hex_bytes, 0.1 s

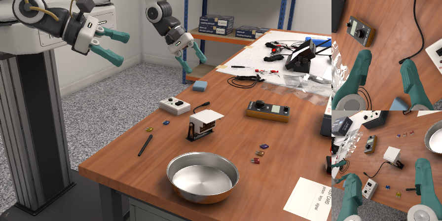R -98 186 707, 90 42 9, -7 35 -94, 72. L 91 299 962, 57 73 -36, -74 66 15, 40. Camera 449, 0 43 90, 100 0 0

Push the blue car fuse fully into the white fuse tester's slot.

8008008008008008000008678968497B57A966371C
